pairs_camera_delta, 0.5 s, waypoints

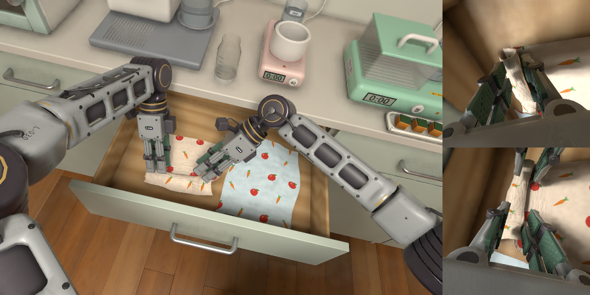R -39 53 697, -72 57 40, 10 -47 87, 30. L -164 40 707, -3 88 47, 11 -47 88, 28. Camera 1354, 13 -54 -83

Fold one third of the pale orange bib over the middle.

R: position x=+3 y=-9 z=-12 rotation rx=+6.0 ry=+1.8 rz=-0.3 grip=+13 | L: position x=+2 y=-11 z=-15 rotation rx=+6.9 ry=+1.8 rz=+0.0 grip=+17
